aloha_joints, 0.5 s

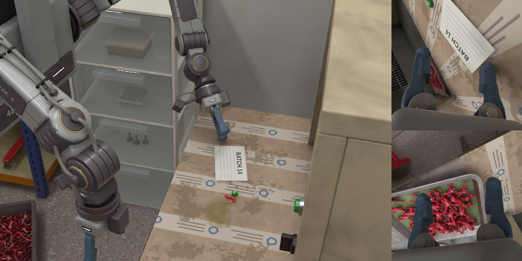R joints 151 6 -5 101 4 -49 -11, 414 -278 191, 0 0 -100, 0 100 0, 72. L joints 124 51 0 116 -26 7 -14, 417 243 53, 62 -50 -60, -27 58 -76, 65. Torso joints 404. Base. Camera 806 -781 936, -32 71 -63, 91 42 1
[2.173, 0.886, 0.006, 2.028, -0.462, 0.126, -0.243, 0.90, 2.629, 0.106, -0.085, 1.766, 0.076, -0.854, -0.184, 1.00, 0.404, 0.000, 0.000, 0.000]

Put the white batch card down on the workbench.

[2.711, 0.880, -0.362, 2.160, -0.389, -0.069, -0.180, 0.99, 2.629, 0.106, -0.085, 1.766, 0.076, -0.854, -0.184, 1.00, 0.403, 0.000, 0.000, 0.000]
